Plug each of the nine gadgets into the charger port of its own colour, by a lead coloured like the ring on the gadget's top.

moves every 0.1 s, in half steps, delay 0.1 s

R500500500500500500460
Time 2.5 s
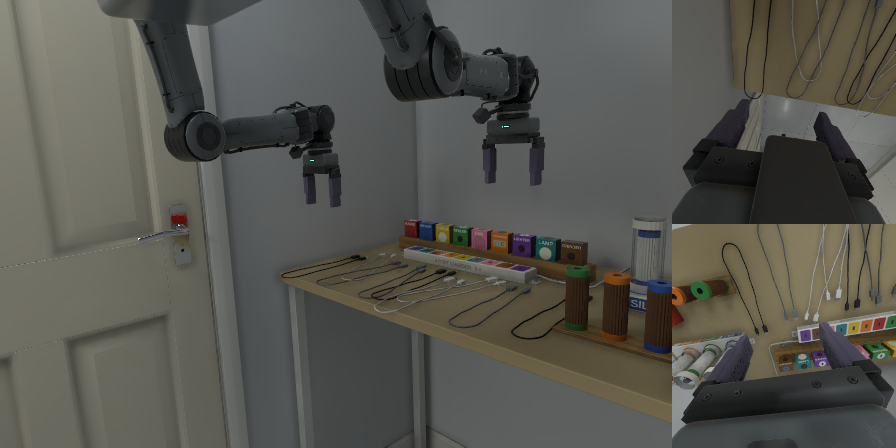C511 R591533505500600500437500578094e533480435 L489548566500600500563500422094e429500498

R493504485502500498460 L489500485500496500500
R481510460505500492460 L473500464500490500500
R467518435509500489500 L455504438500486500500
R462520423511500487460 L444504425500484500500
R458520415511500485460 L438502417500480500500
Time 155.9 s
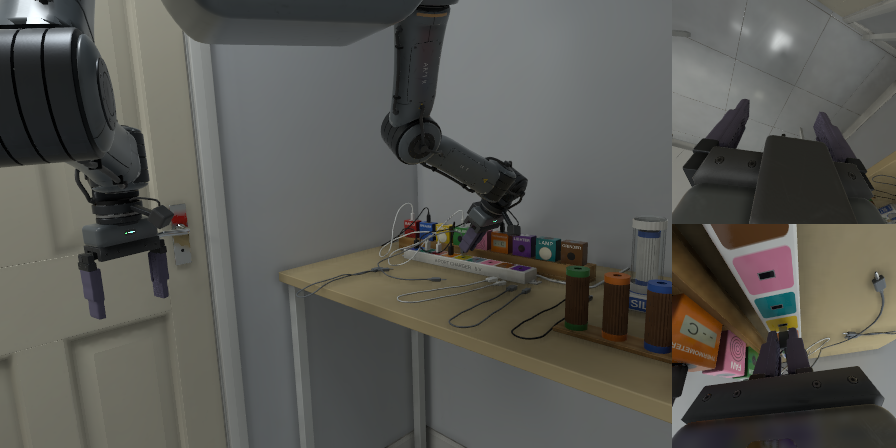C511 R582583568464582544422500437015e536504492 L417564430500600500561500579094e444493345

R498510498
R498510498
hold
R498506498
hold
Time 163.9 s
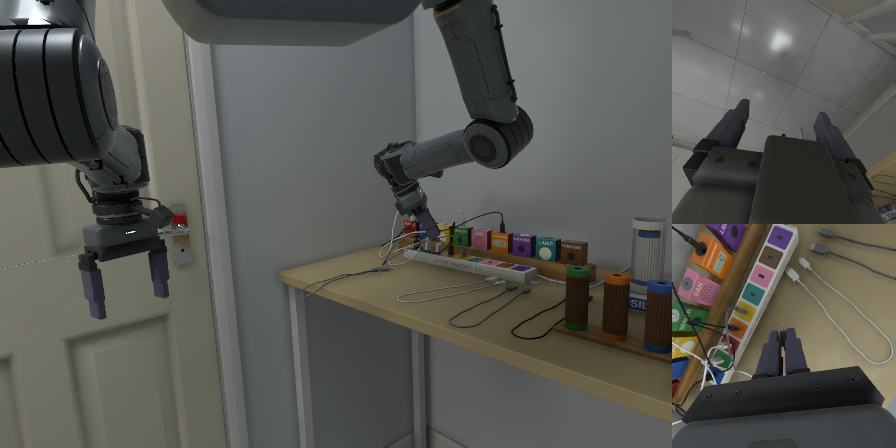C511 R559567552544590499476511404011e572507472 L417564430501600500561500579094e444493345

R522458558518528548500
R523466562517530543500
R523474568517534541500
R523480572517538539500
R522486574517540535500
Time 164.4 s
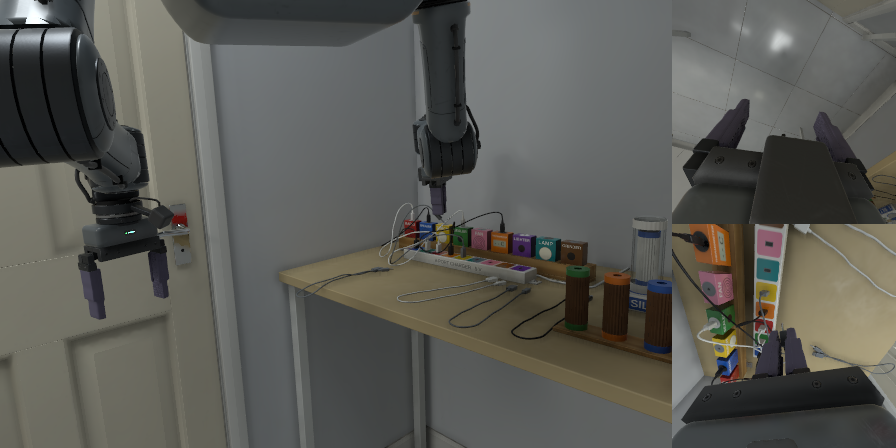C511 R566557568503600509444509417011e550512474 L417564430500600500561500579094e444493345

R522490576520544532500
R522494574520546528500
R522496574520548524500
R521498570523550520500
R519498566525552514500
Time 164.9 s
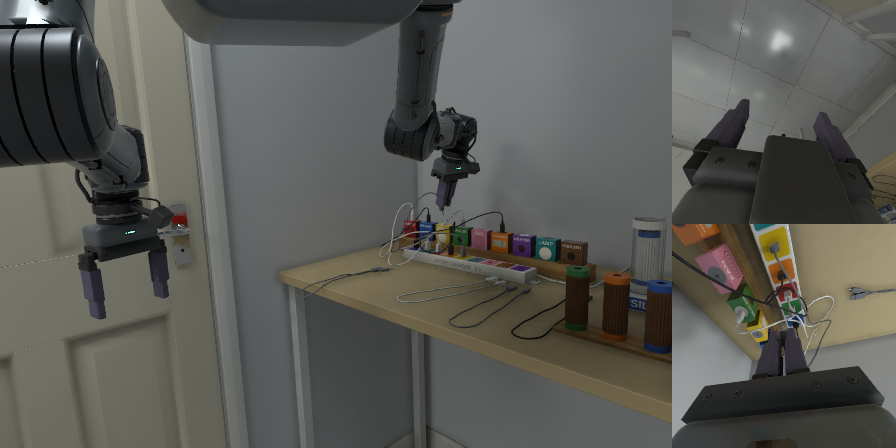C511 R572555588483594530414501449011e537504493 L417564430500600500561500579094e444493345

R518500560527552510500
R518504556531552508500
R516516549532550504500
R513530539530542502500
R508538525520526502500
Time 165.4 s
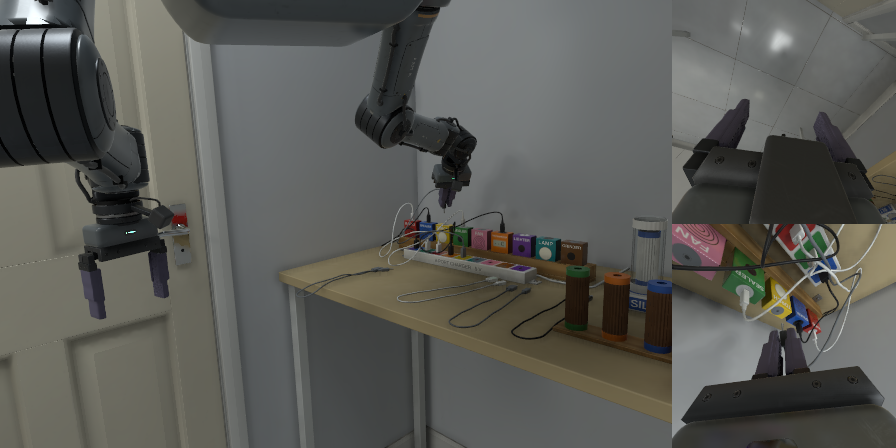C511 R576558603496580559400500494011e524496501 L417564430500600500561500579094e444493345

R505540512
R506524506502502498500
hold
hold
hold
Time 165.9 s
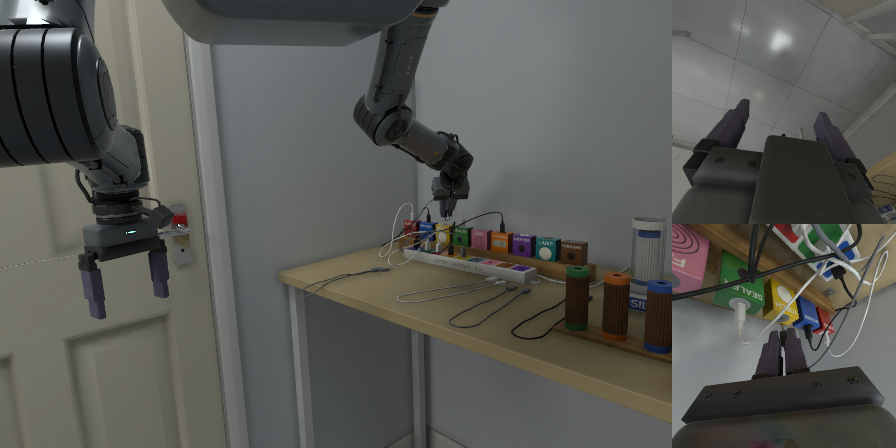C511 R577565606501576565400500502011e524495503 L417564430500600500561500579094e444493345

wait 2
R500504500
R502508498
R502510498
R500510500
R500510500
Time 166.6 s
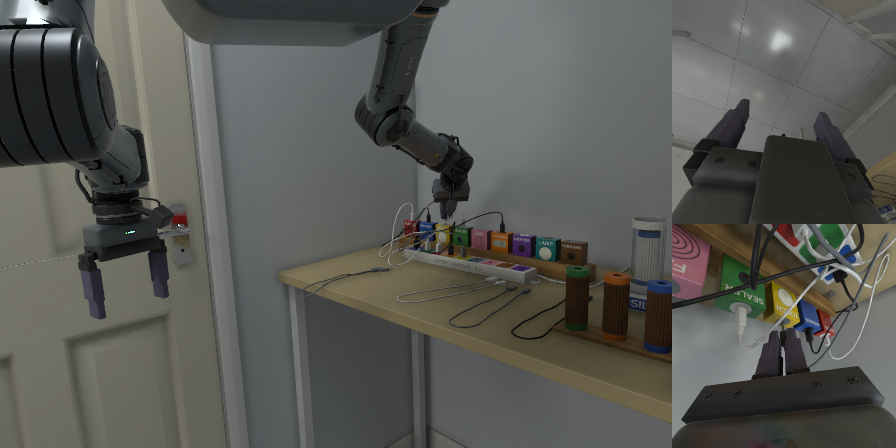C511 R578566606501576564400500502011e524495503 L417564430500600500561500579094e444493345

R500510496498500502500
R498512494
R497518492496500502500
R495522490
R497522488496502500500
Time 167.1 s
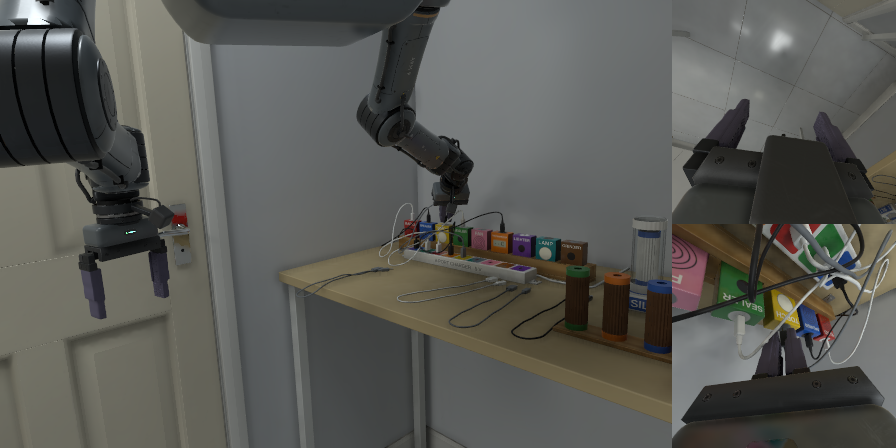C511 R577568605500577564400499501011e525495502 L417564430501600500561500579094e444493345

R495526486494502502500
R493530485
R495530488
R493534485
hold
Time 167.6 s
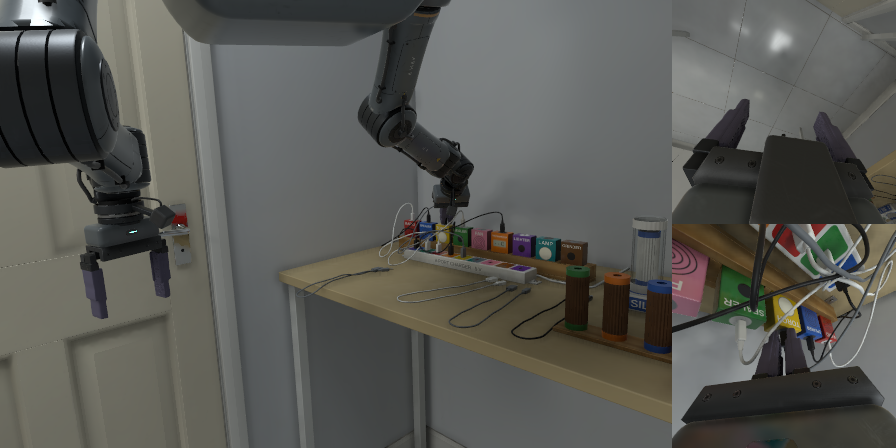C511 R578570605501576565400499502011e526496502 L417564430501600500561500579094e444493345

R493532485
R497518492494500502500e507496509
R500506498496500500500
R500502500
R500502500498500500500
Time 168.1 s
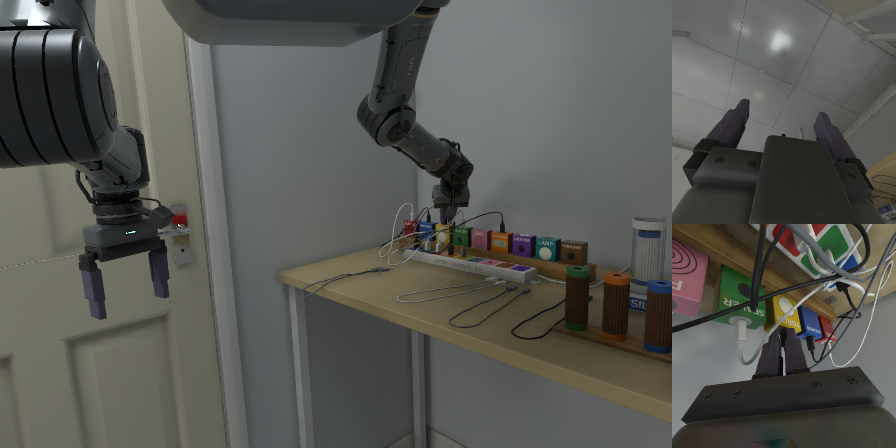C511 R578570605501576565400500502011e526495503 L417564430500600500561500579094e444493345

hold
hold
R500502500500500500516
hold
hold
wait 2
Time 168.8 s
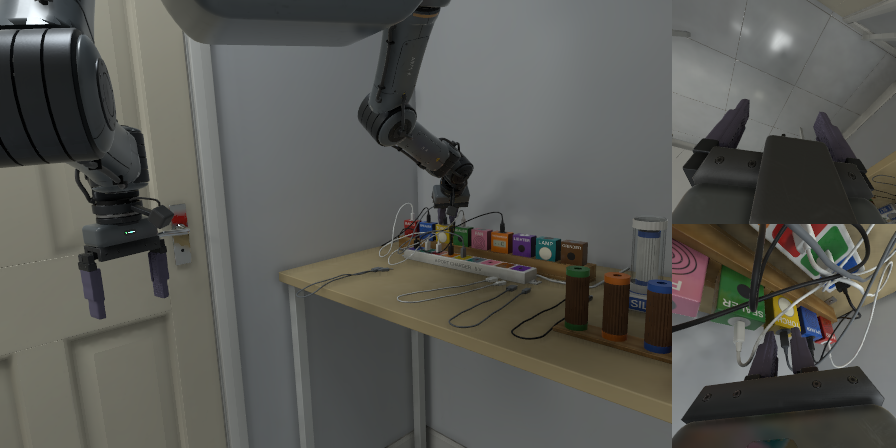C511 R577570605501577564400499502027e526495503 L417564430500600500561500579094e444493345

hold
R499486492
R498464480498498500500
R490452469492486493500
R482450469485470483500
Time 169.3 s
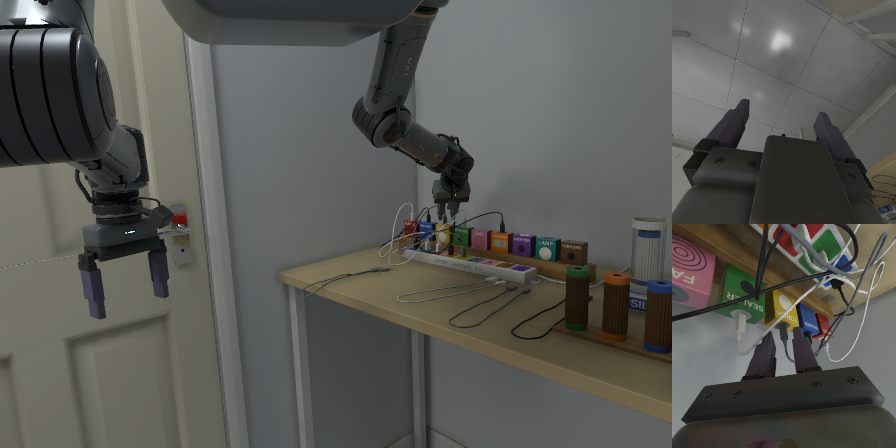C511 R577565602500578563400500500027e523496501 L417564430500600500561500579094e444493345

R472458470480458478500
R466470473476454476500
R464482477476454474500
R460490477476452474500
R456492475478452476500
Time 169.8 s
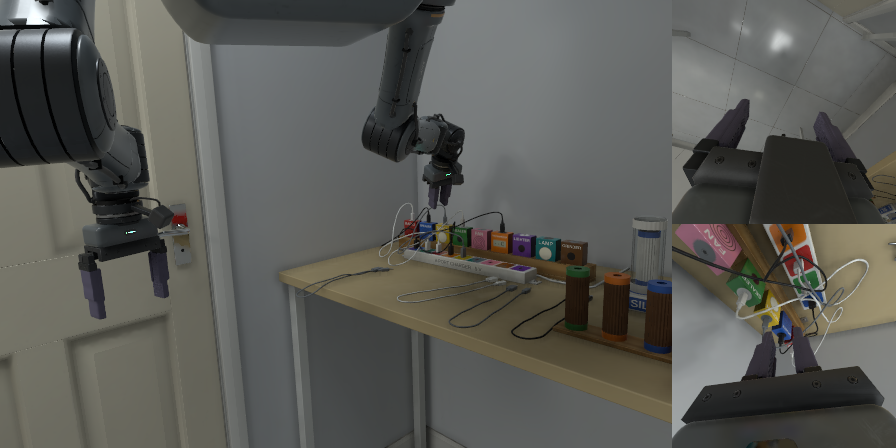C511 R569556595497589546410518460027e526503492 L417564430501600500561500579094e444493345

R452494472478454476500
R448498472480454474500
R446500470480452474500
R442502467480454474500
R442506469482454473500
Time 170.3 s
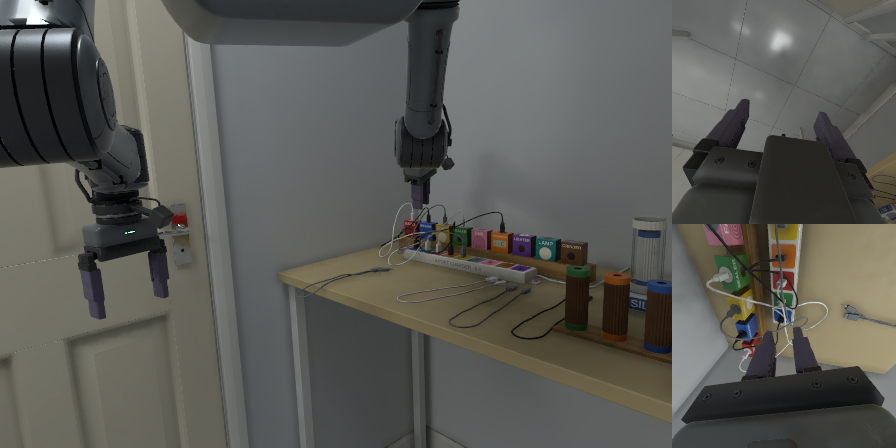C511 R555555587504596526443524422027e539508484 L417564430501600500561500579094e444493345

R440514467482454473500
R440518467482454473500
R442526467482456473500
R444536470482458471500
R446546472482458471500
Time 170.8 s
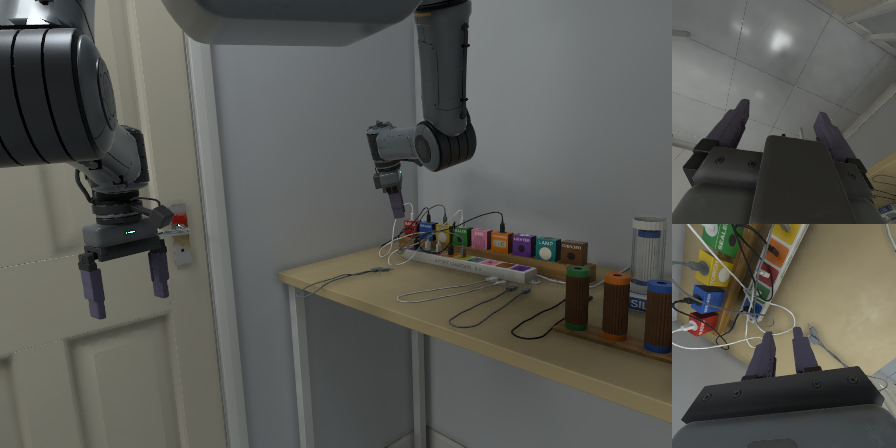C511 R539560578522596515487518403027e550509483 L417564430501600500561500579094e444493345

R452558474482458471500
R462570477484462471500
R471574482486466473500
R485570489489474481500
R496556496495486492500e469500508
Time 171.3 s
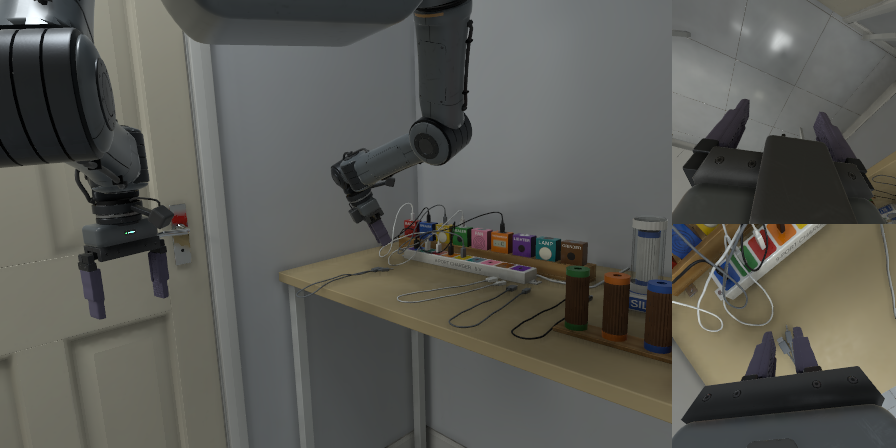C511 R528578571544589513526501403027e550506489 L417564430500600500561500579094e443493345

R502538498
R500516500
hold
hold
hold
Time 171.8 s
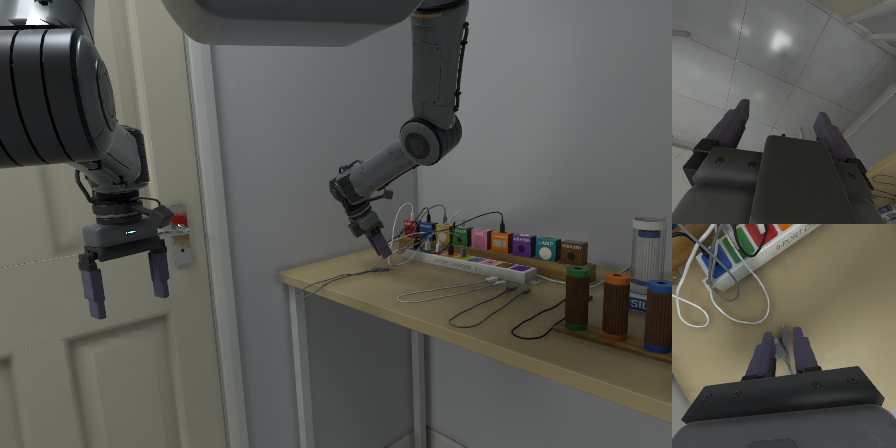C511 R529585571545588513529500404027e545505490 L417564430500600500561500579094e443493345

hold
R504514502500500500491
R510528505
R512534503
R514532503
R512526503
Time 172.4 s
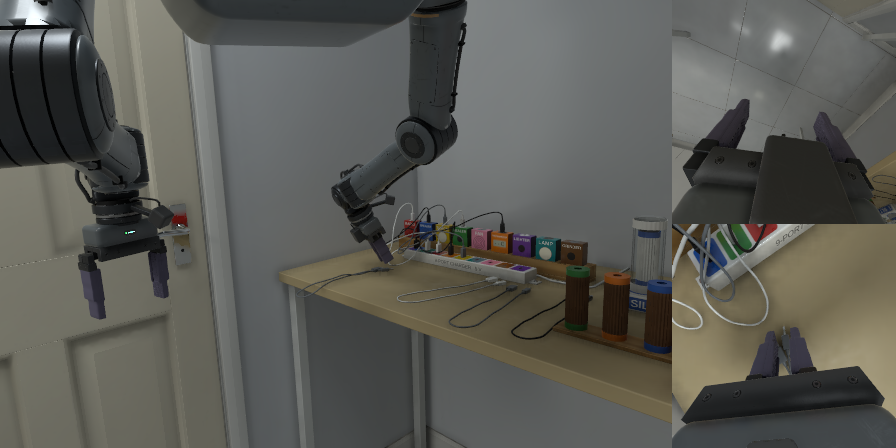C511 R530590572545588513529499404018e543505491 L417564430500600500561500579094e443493345

R510520505
R506514502
R504508500
hold
hold
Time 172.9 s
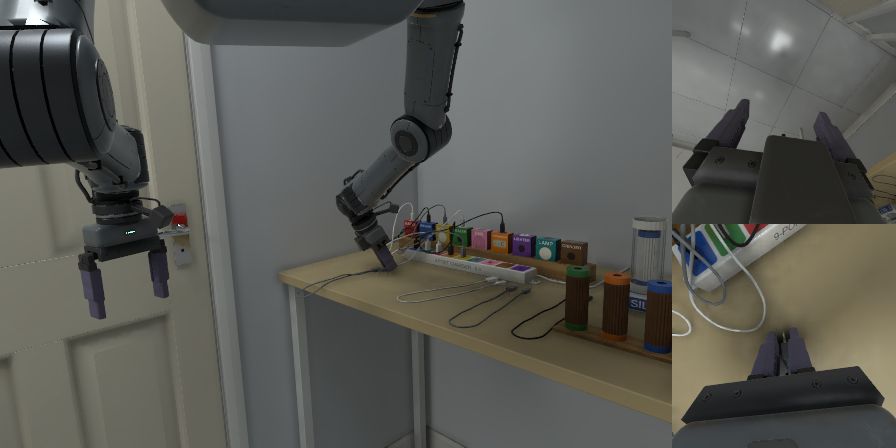C511 R533595572545588513529500404018e541504493 L417564430500600500561500579094e443493345

hold
R502500500502500500482
hold
hold
hold
hold
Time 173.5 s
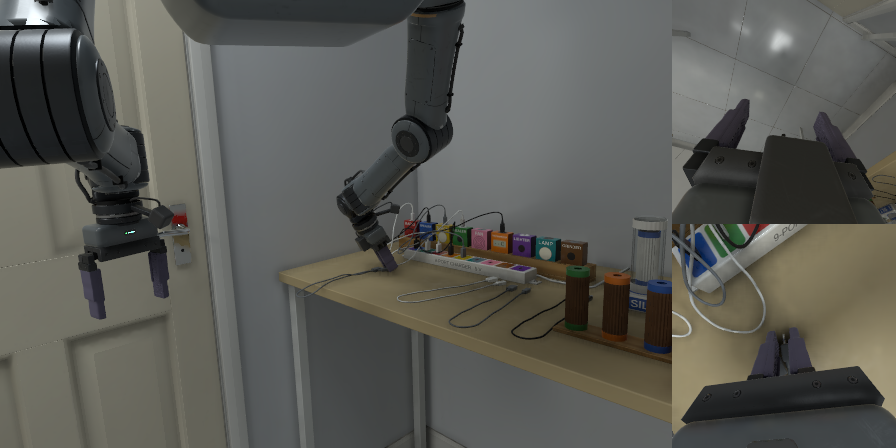C511 R533595573545588514529501404012e542505492 L417564430500600500561500579094e444493345

hold
R498496502
R494490504500496500500
R489486507500490500500
R483488509498486500500
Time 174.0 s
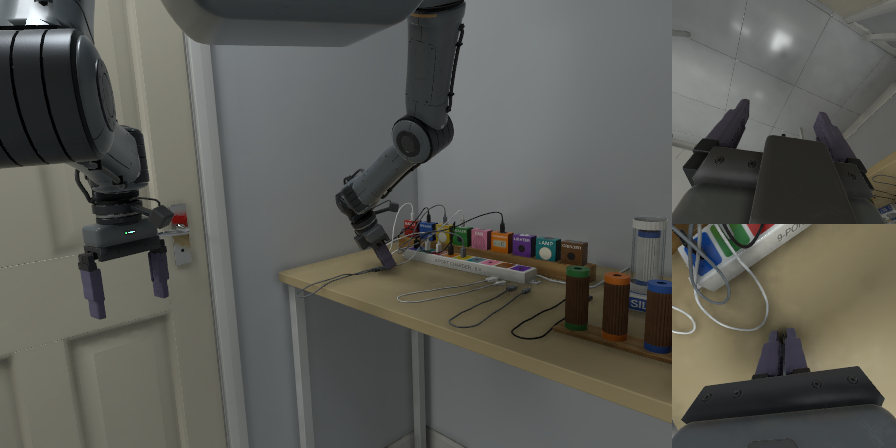C511 R532593573544588515531501405011e542505492 L417564430500600500561500579094e444493345

R479490512498482500500
R479492518500478500500
R484496521500476500500
R482498523500472502500
R480502525500472502500
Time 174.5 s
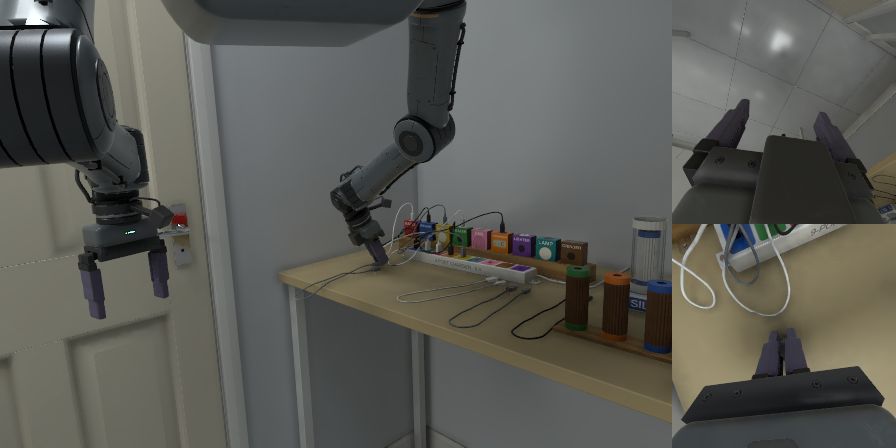C511 R527591578541588523549500413011e543504493 L417564430500600500561500579094e444493345

R480506525502474500500
R482506525502476500500
R488506523500478500500
R494508522500482500500
R495512516500488500500
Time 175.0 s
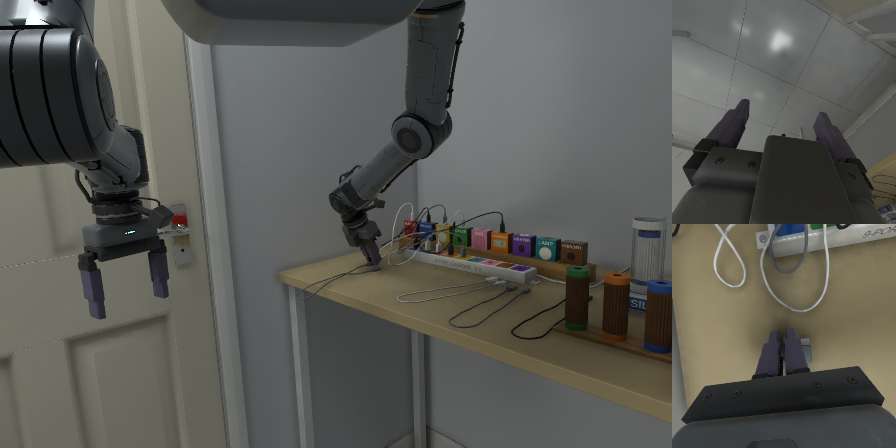C511 R523593584534588532568500427011e542502496 L417564430500600500561500579094e443493345

R495512510500492500500
hold
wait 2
R502500500500500500516
hold
hold
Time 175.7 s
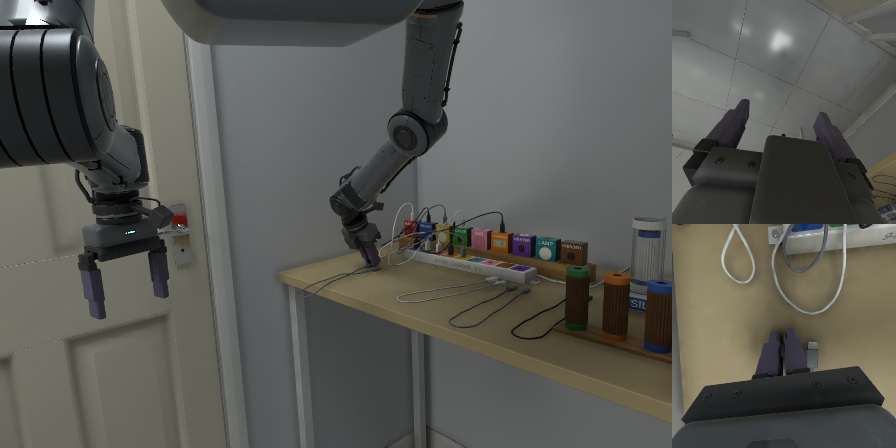C511 R522595586533588534572500430011e540501498 L417564430500600500561500579094e443493345

hold
hold
hold
R494488494502502498500
R485464481507504492500
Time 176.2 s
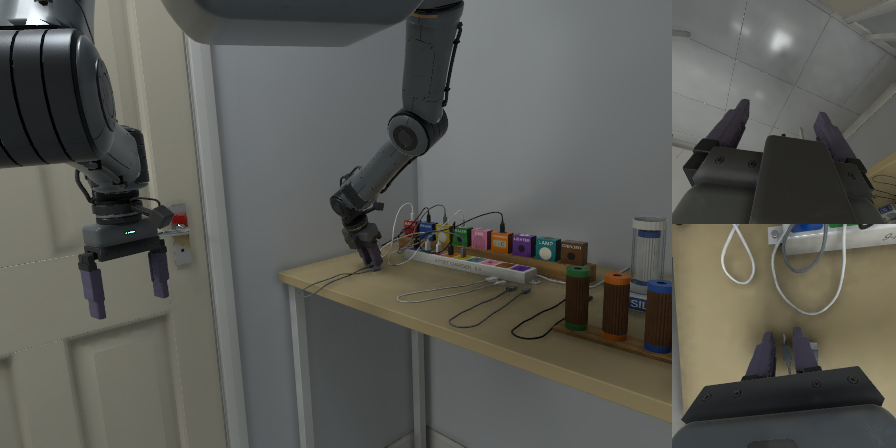C511 R522595586533588534572500430027e541501498 L417564430500600500561500579094e444493345

R477454464513508483500
R470462446524514472500
R469472433531518464500e471496506
R471480432531520460500e435492511
R480494452529518466500e419492508
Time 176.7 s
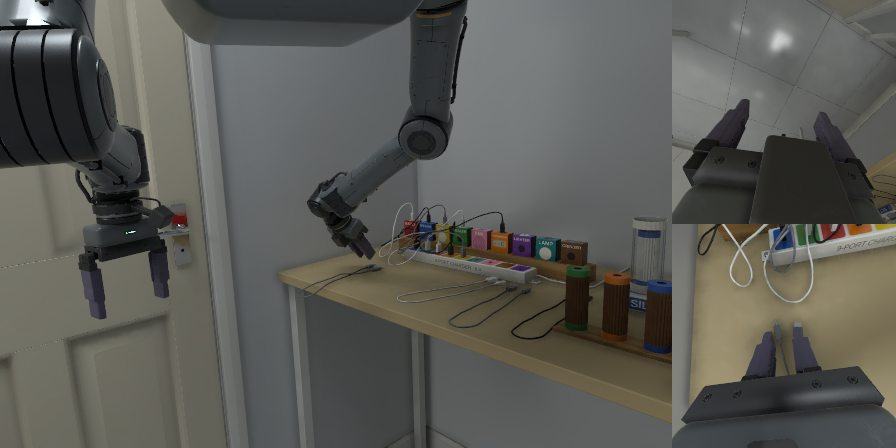C511 R516585575552574543564499423027e543503495 L417564430501600500561500579094e444493345

R493518481518510479500e422498494
R504528498507504492500
R502518500
R500504500
hold
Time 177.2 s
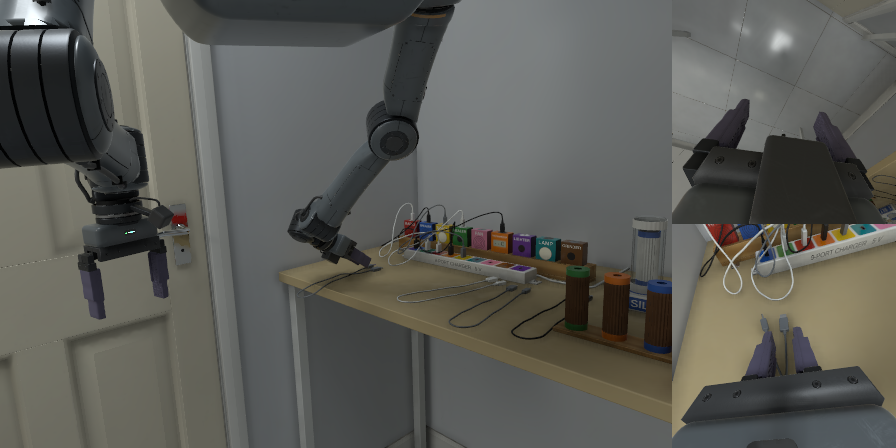C511 R514588568567558547557500418027e527502494 L417564430500600500561500579094e443493345

hold
R517504511500502500496
R534508525500504500500
R536514527500504498500
R527518520500504498500
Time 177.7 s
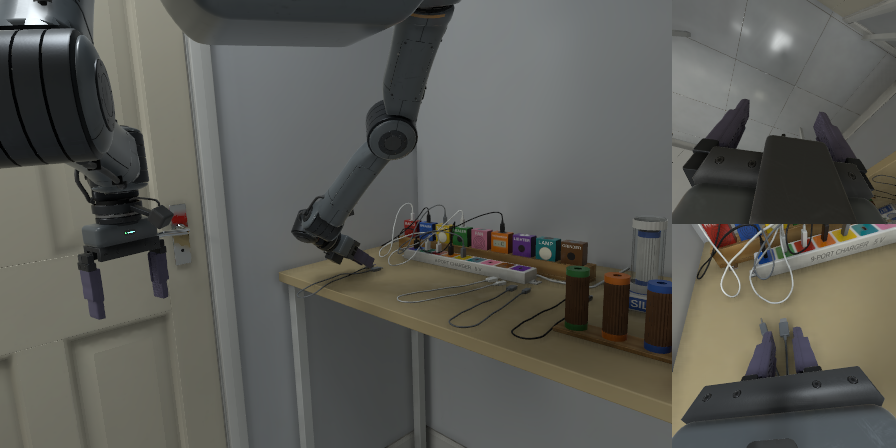C511 R518589571567558546556500417027e527501495 L417564430500600500561500579094e443493345

R515520511
R510516507
R506510502500500502500
hold
hold
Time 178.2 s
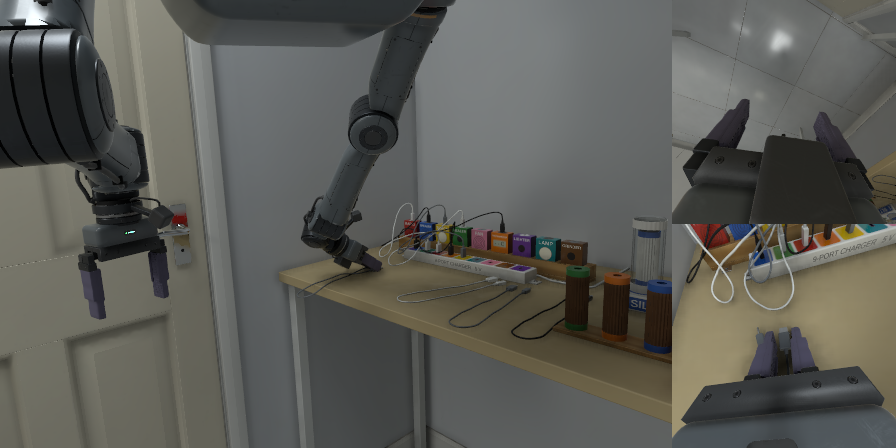C511 R522593574569557545555500416023e518499496 L417564430500600500561500579094e443493345

hold
hold
hold
R500500500500500500477
hold
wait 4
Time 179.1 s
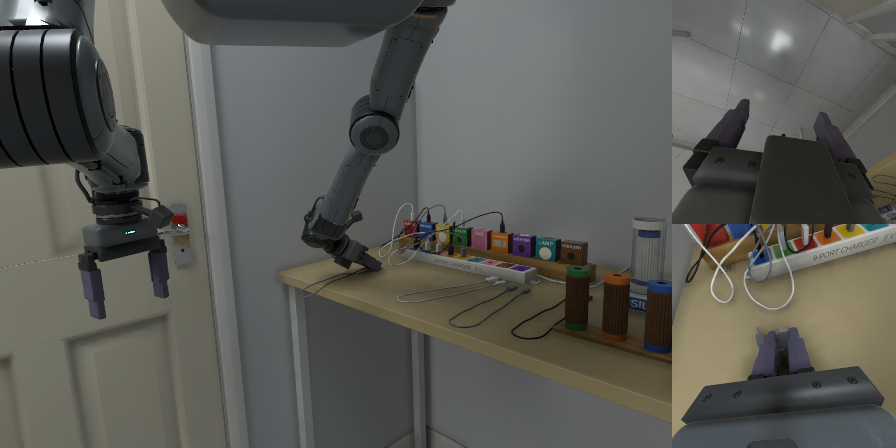C511 R522593574568558545555500416015e519499496 L417564430500600500561500579094e443493345

R500490498
R504470494500502504500
R513458489499504508500e589520497
R523452484498512520500e599516492
R525450482497522536500
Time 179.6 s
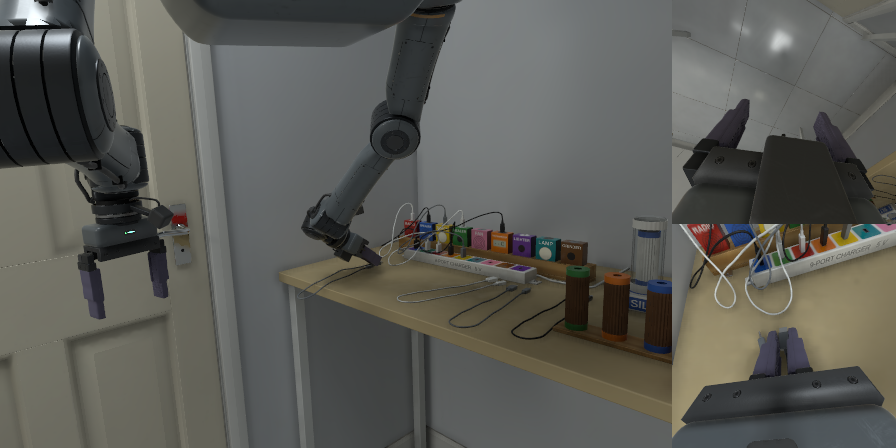C511 R523588573567560544554502416015e531502495 L417564430501600500561500579094e444493345

R535450485497528544500
R541454487498530546500
R545462485498532548500
R549468484496532546500
R556474482496532546500
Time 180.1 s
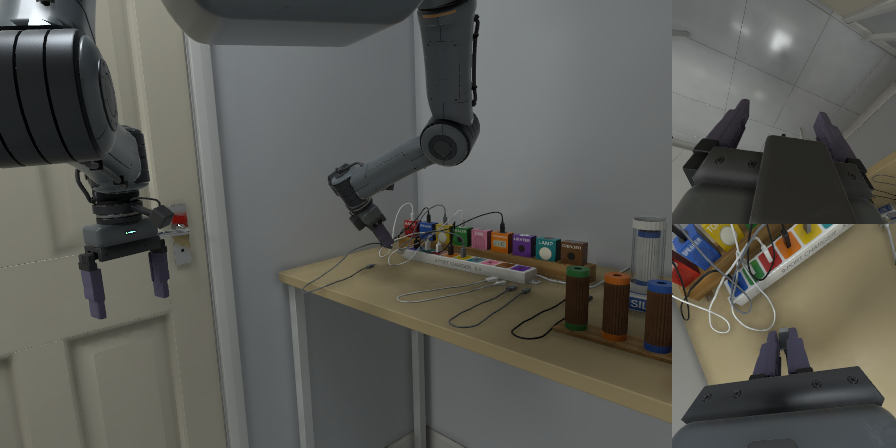C511 R532575568546584527527516405015e555507485 L417564430501600500561500579094e444493345

R558480480499534544500
R566484479499534542500
R572486479499536542500
R576490476501536540500
R578494474501536540500
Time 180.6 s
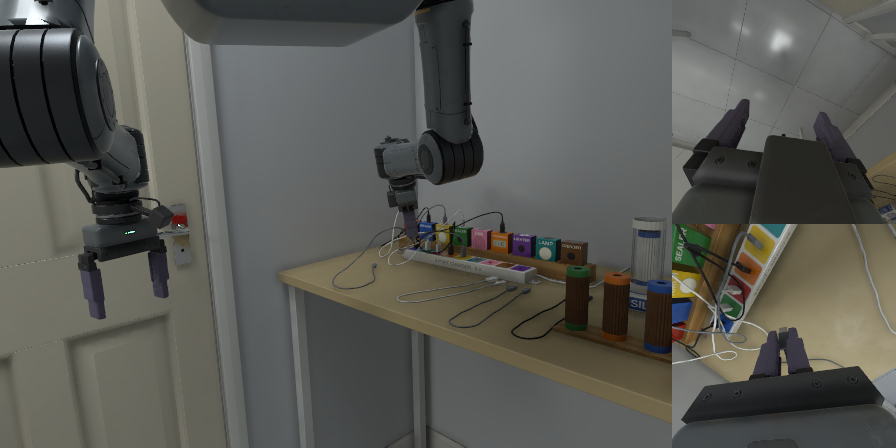C511 R549570563513598516489517402015e547514466 L417564430500600500561500579094e444493345

R582498472501538538500
R584502472503538536500
R587506471507538535500
R585510468509538535500
R583516470512538533500
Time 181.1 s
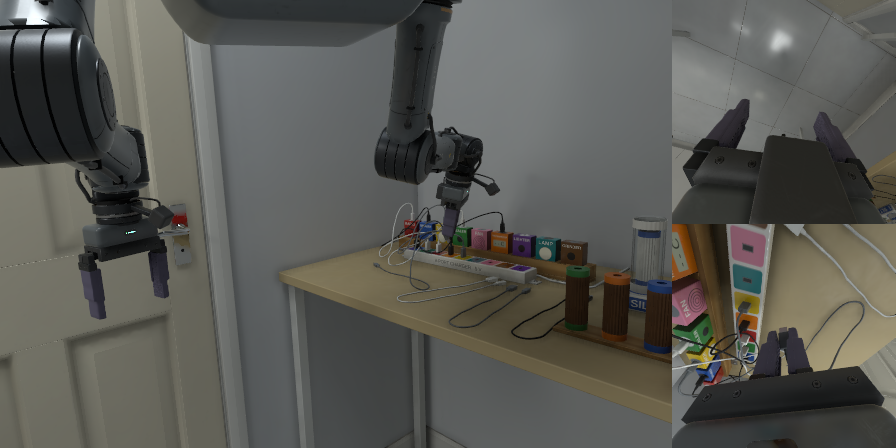C511 R571570555483596520451509413015e529512471 L417564430500600500561500579094e444493345

R582522474514538533500
R576532482516536531500
R565540491516530527500
R548540502511520517500
R533534511
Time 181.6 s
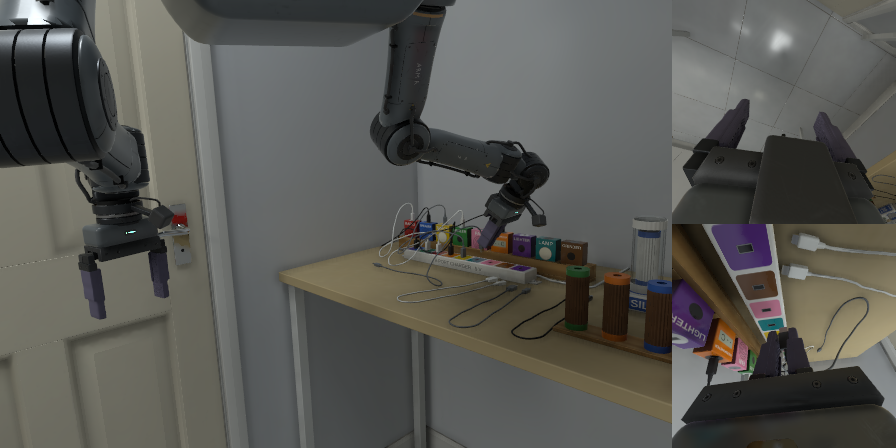C511 R591577550464584542425501434015e532504493 L417564430501600500561500579094e444493345

R519522510500502500500
R508508503
hold
hold
hold
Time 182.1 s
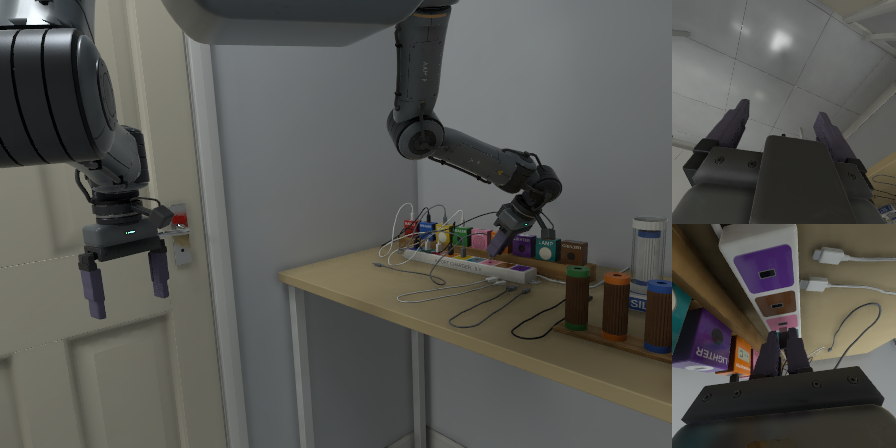C511 R596582551464582545422500437015e539502496 L417564430500600500561500579094e444493345

R500504500
R500510500
R500510498
R502508498
R500508500
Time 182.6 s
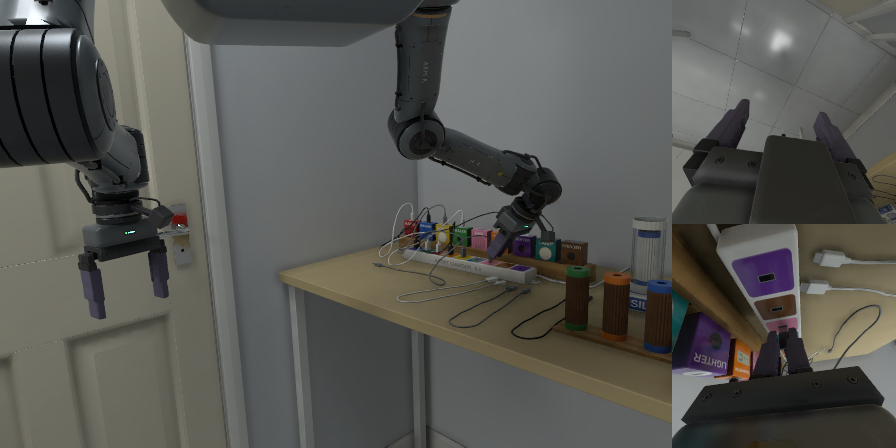C511 R596583551464582545422500437015e539502496 L417564430500600500561500579094e444493345

R498510500
R496514498
R494516496498502498500
R492520493496502498500e500500502
R490524493
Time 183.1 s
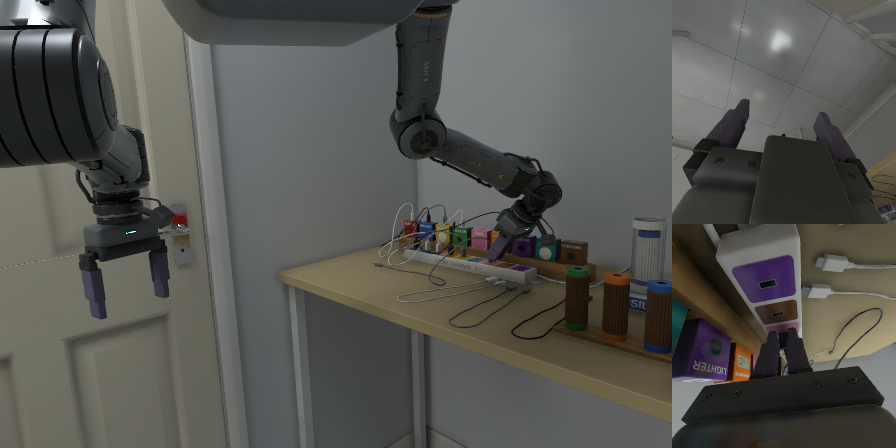C511 R596585551464582545422500437015e540502496 L417564430501600500561500579094e444493345

R490522493
R489524491
hold
R491522491
R494514496496500500500
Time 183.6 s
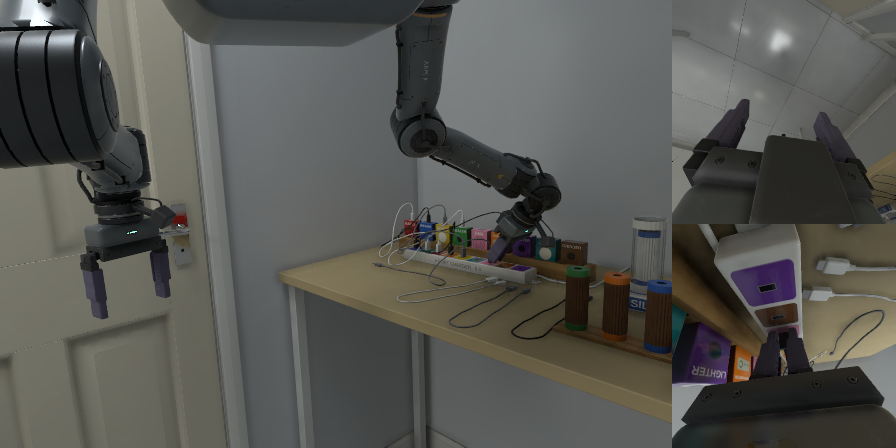C511 R596586551464581546422501438015e540502496 L417564430501600500561500579094e444493345

R498504498498498500500
R498502500
hold
hold
hold
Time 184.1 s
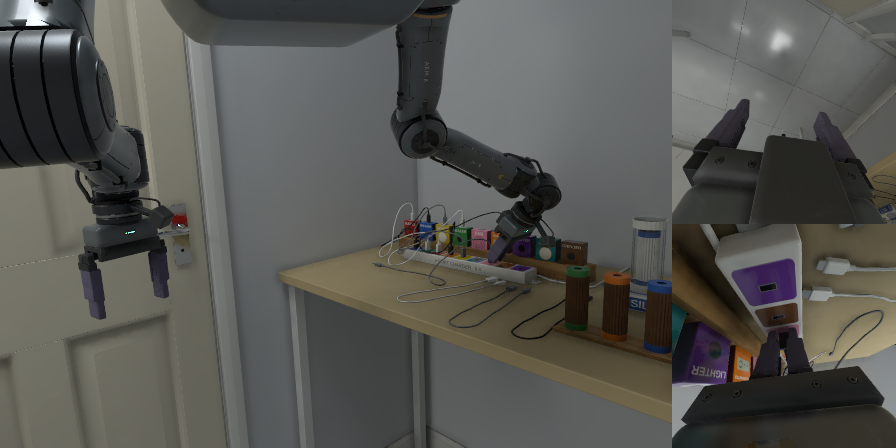C511 R596586551464582545422500437015e541502496 L417564430500600500561500579094e443493345

R498502498500500500512
hold
hold
hold
hold
hold
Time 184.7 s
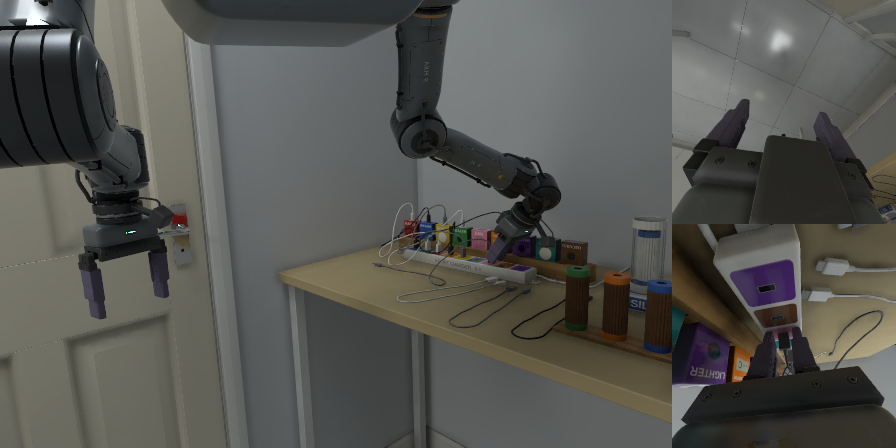C511 R595586551464582545422500437027e540502496 L417564430500600500561500579094e443493345

R504484498
R509458491
R499430490
R478406498
R459408509497496492500
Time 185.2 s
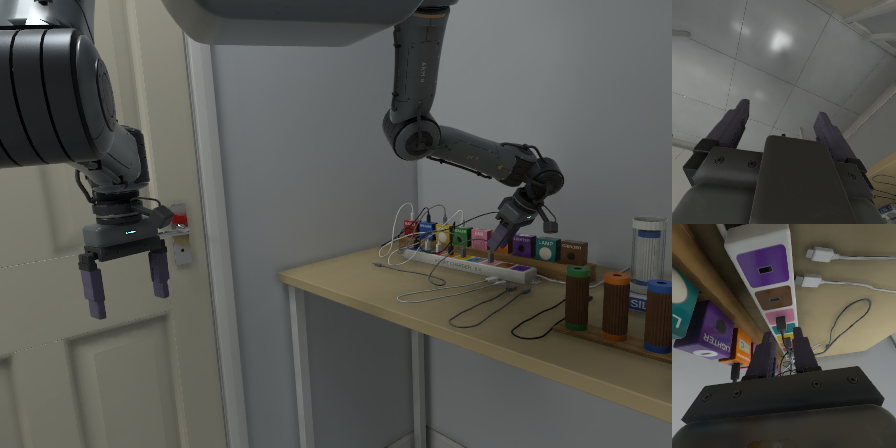C511 R596575549464582545422500437027e537503495 L417564430501600500561500579094e443493345

R451430516492486475500
R450454520487478463500
R452470522483474457500
R454478521481470454500
R454484521479466456500
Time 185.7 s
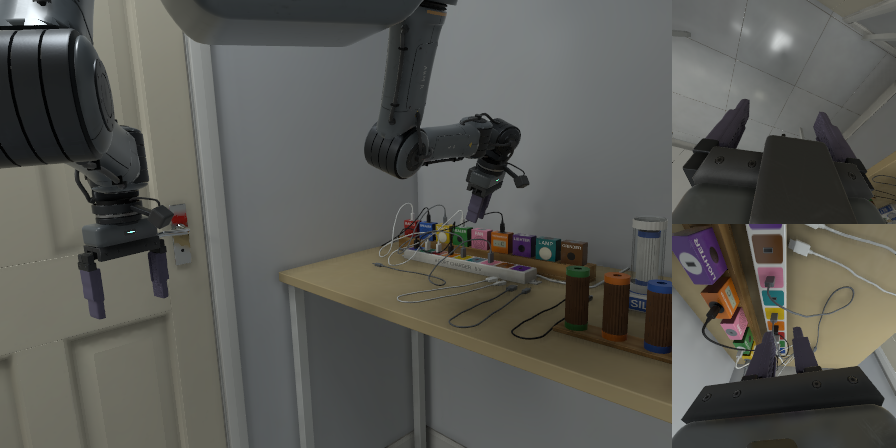C511 R583559554484594530436514424027e527510477 L417564430500600500561500579094e443493345

R454490521479464460500
R454492519477462464500
R454494519475462466500
R456496519472460468500
R458498519472458472500
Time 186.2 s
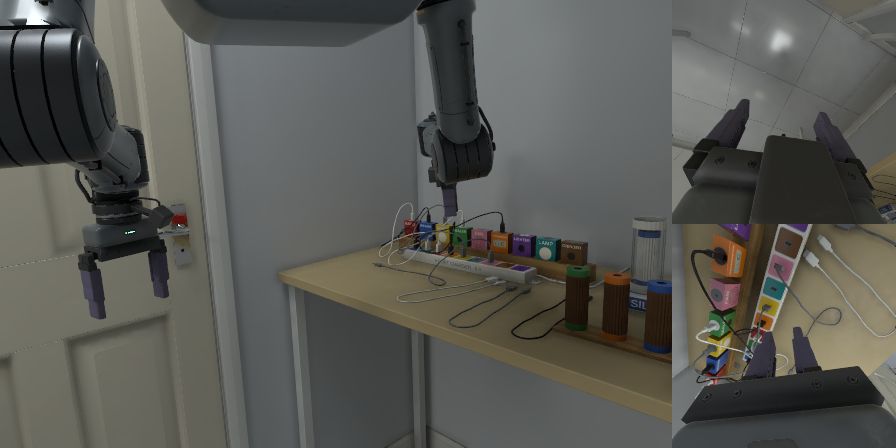C511 R570557559514599508472512405027e554514465 L417564430501600500561500579094e444493345

R456498521472456476500
R456500521471452480500
R456502521473450484500
R456504521475450488500
R454506521477448492500
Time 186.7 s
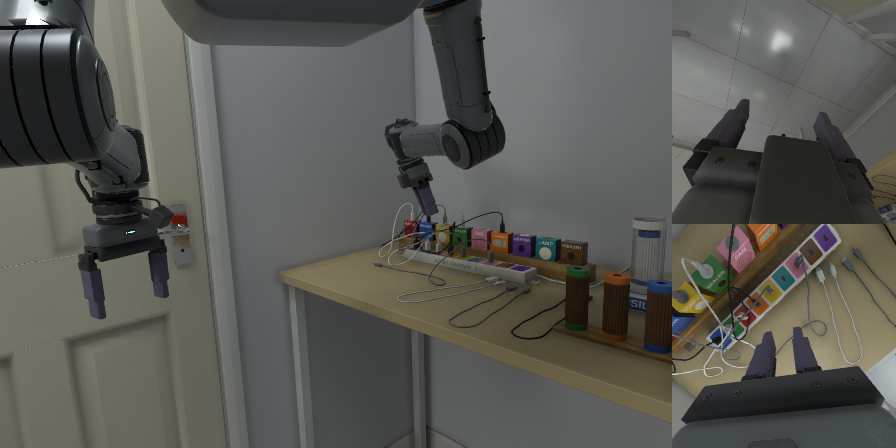C511 R558557564534594493516487402027e563508480 L417564430500600500561500579094e443493345

R456510519480446498500
R457512517484444505500
R459516517489444507500
R463516517495444510500
R465520515499444512500
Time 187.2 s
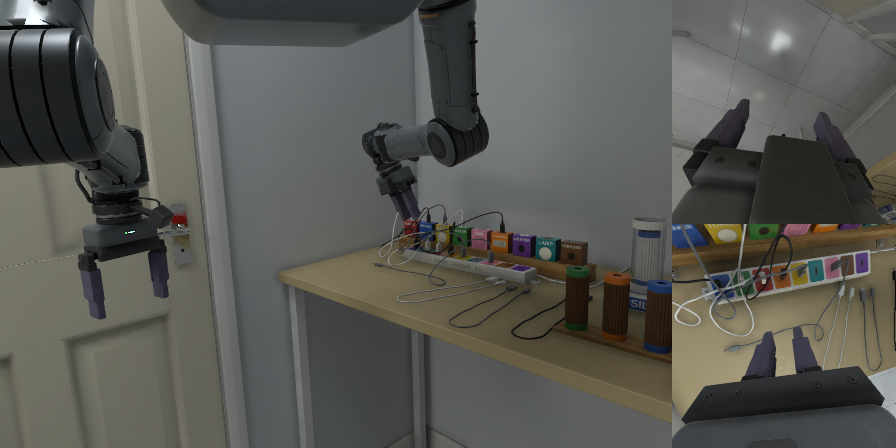C511 R546560570536593498563474426027e557506485 L417564430500600500561500579094e443493345

R467522514503444514500
R471522514509444517500
R473524512513444517500
R475526510517446515500e496518450
R477526508521448516500e496516448
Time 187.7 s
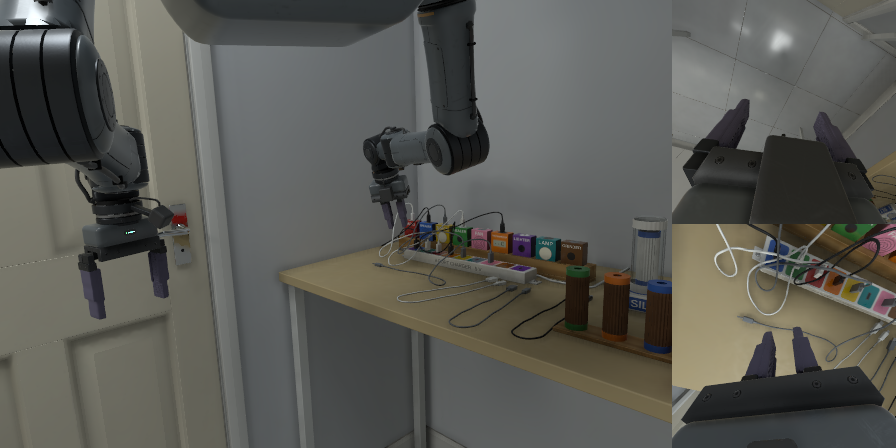C511 R538567573518596520594488469027e555510478 L417564430500600500561500579094e443493345

R479528508523450514500e504512450
R481530511527450514500e517508459
R483532509531450512500e544500469
R485534507533452511500e560490477
R485536507535454511500e569482487
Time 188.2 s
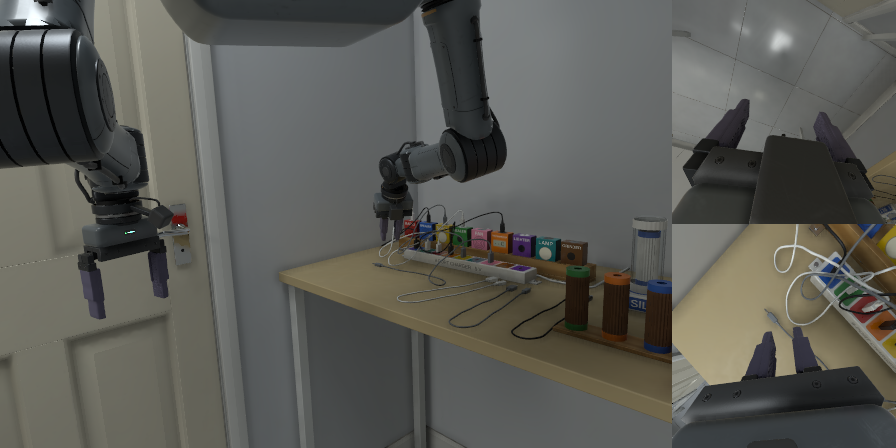C511 R532575575491589546599502515027e559513466 L417564430500600500561500579094e444493345

R485540507537456511500e570478499
R490542505529466508500e557478512
R494544506518480503500e532482523
R496534506510490501500e512488521
Re505496510
